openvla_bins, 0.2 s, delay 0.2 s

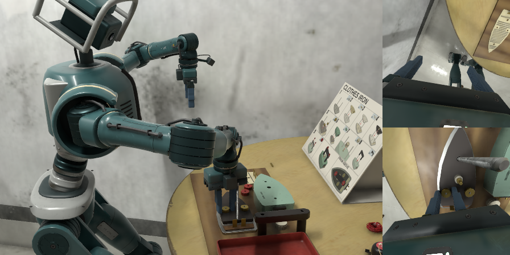R 96 223 1223, 4 94 35, 95 -14 27, 28. L -6 -103 1601, 3 94 35, 10 35 -93, 110. Base. Camera 1467, -4 -94 -35

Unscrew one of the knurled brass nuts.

128 128 128 128 132 130 0 128 128 128 128 128 128 255 128 128 128
